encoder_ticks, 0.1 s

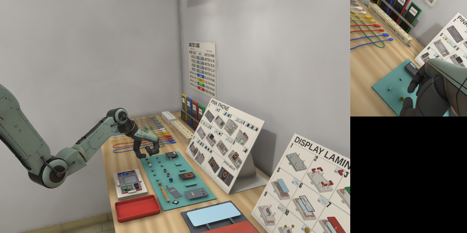R joints -56 17 95 -16 -77 24, 449 484 38, 3 1 -100, 86 51 3, 4, tips 22 39 128, 24 72 130, 8 52 88, -13 48 79. Torso joints 635. Camera 619 -724 603, -3 96 -29, 100 1 -5
1406,2238,3134,1861,1170,2326,4,22,39,128,24,72,130,8,52,88,-13,48,79,635

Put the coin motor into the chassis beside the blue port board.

1413,2235,3123,1878,1190,2308,3,22,40,129,24,73,130,8,52,90,-13,48,80,635
